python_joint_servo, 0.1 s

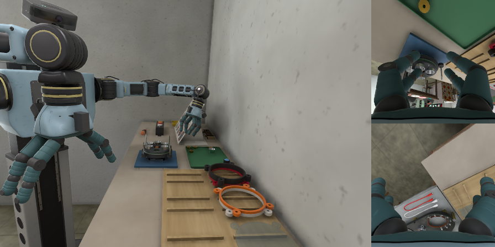R joints 122 35 -120 74 -63 87 117, 556 -234 233, 0 0 -100, -7 100 0, 112, tips 19 -85 119, 19 84 120, -19 84 120, -19 -84 120. L joints 91 84 -90 80 -69 99 -20, 405 473 142, -13 -36 -92, 95 -32 -1, 45, tips 18 31 131, 19 -31 131, -19 -30 131, -19 30 131. Torso joints 703. Base. Camera 909 -428 422, -49 84 -23, 86 51 5
right.servo_j([2.126, 0.613, -2.098, 1.295, -1.094, 1.522, 2.049])
right.gripper.move(0.112)
right.move_thumb(0.019, -0.085, 0.119)
right.move_index(0.019, 0.084, 0.120)
right.move_middle(-0.019, 0.084, 0.120)
right.move_ring(-0.019, -0.084, 0.120)
left.servo_j([1.585, 1.461, -1.566, 1.403, -1.209, 1.734, -0.347])
left.gripper.move(0.045)
left.move_thumb(0.018, 0.031, 0.131)
left.move_index(0.019, -0.031, 0.131)
left.move_middle(-0.019, -0.030, 0.131)
left.move_ring(-0.019, 0.030, 0.131)
torso.move(0.703)
base.move(0.000, 0.000, 0.000)

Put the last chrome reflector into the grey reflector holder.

right.move_index(0.019, 0.086, 0.119)
right.move_middle(-0.019, 0.085, 0.119)
right.move_ring(-0.019, -0.086, 0.119)
left.servo_j([1.532, 1.471, -1.571, 1.282, -1.185, 1.537, -0.020])
left.gripper.move(0.046)
